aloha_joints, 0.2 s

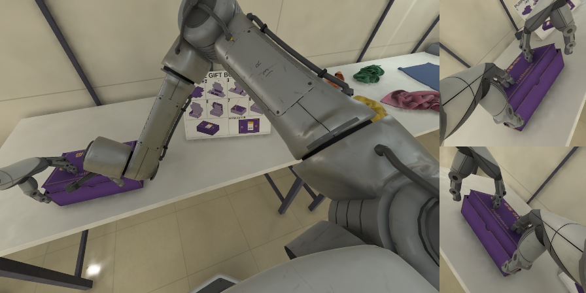R joints 110 22 -119 115 35 -58 132, 581 123 914, 14 7 -99, 96 25 15, 84, tips 11 2 134, 26 101 135, 7 103 135, -12 102 131. L joints 94 79 -127 110 -12 -1 108, 613 272 915, 10 -11 -99, -77 62 -15, 84, tips 11 -1 134, 26 -101 136, 6 -102 135, -12 -103 132. Torso joints 686. Base. Head -27 46. Camera 127 -35 1386, 61 -32 -72, -46 -89 0
[1.636, 1.386, -2.217, 1.922, -0.209, -0.014, 1.892, 0.81, 0.011, -0.001, 0.134, 0.026, -0.101, 0.136, 0.006, -0.102, 0.135, -0.012, -0.103, 0.132, 1.917, 0.386, -2.084, 2.004, 0.611, -1.008, 2.303, 0.81, 0.011, 0.002, 0.134, 0.026, 0.101, 0.135, 0.007, 0.103, 0.135, -0.012, 0.102, 0.131, 0.686, 0.000, 0.000, 0.000, -0.479, 0.801]

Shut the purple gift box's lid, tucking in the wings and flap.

[1.640, 1.382, -2.268, 1.954, -0.188, -0.077, 1.926, 0.81, 0.011, -0.001, 0.134, 0.026, -0.100, 0.136, 0.006, -0.102, 0.135, -0.012, -0.103, 0.132, 1.891, 0.356, -2.071, 2.010, 0.654, -1.059, 2.350, 0.81, 0.011, 0.001, 0.134, 0.025, 0.100, 0.135, 0.006, 0.102, 0.135, -0.012, 0.102, 0.131, 0.686, 0.000, 0.000, 0.000, -0.477, 0.800]
